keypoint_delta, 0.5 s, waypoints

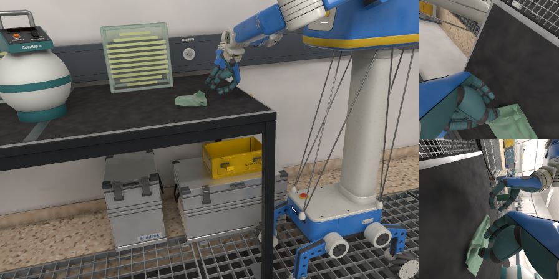R -18 280 1348, -62 78 -1, 0 -1 -100, 23, tips 15 28 124, 21 66 125, 4 66 125. L 14 281 1220, -74 63 22, -65 -58 -50, 24, tips 15 -27 125, 21 -66 125, 4 -66 125. Base. Camera 1172, -2 37 93, 100 6 0

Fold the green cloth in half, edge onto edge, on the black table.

R477479509531519515519517507t500499500i500501500m500501500 L495469513519530441513523467t500500500i500499500m500499500
